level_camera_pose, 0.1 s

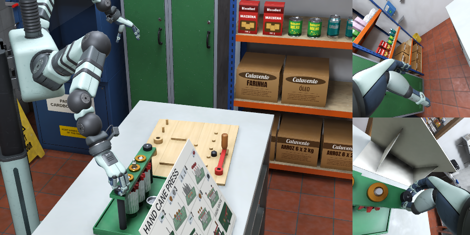R -187 851 1180, 1 100 0, 67 0 -74, 21, tips 11 22 104, 19 57 105, 4 55 104, -8 34 52. L -246 766 2239, 0 100 0, -93 0 -36, 81, tips 13 10 103, 18 -89 104, 3 -89 105, -11 -90 102. Base. Camera 1013, -1 47 88, 100 3 0
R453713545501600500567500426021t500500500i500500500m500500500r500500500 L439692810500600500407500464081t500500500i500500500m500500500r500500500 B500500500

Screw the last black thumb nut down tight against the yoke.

R454713545501600500524500403006t504519494i499489498m500492497r500500498
